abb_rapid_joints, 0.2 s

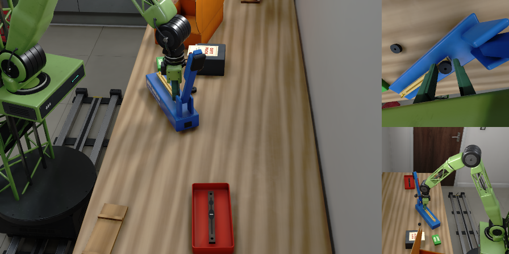R joints 5 26 117 0 36 -23, 715 -54 76, 0 0 -100, 32 -95 0, 35. Torso joints 541. Base. Camera 1272 -1378 1088, -28 73 -62, 94 35 -2
MoveAbsJ [4.7,26.1,117.4,0.0,36.4,-23.3], vmax, fine, tool0;
g_MoveTo 34.9;
Set_torso [540.7];
Set_base [0.0,0.0,0.0];

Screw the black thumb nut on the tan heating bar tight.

MoveAbsJ [4.7,26.1,117.4,0.1,36.4,-43.4], vmax, fine, tool0;
Set_base [0.0,-0.2,0.0];
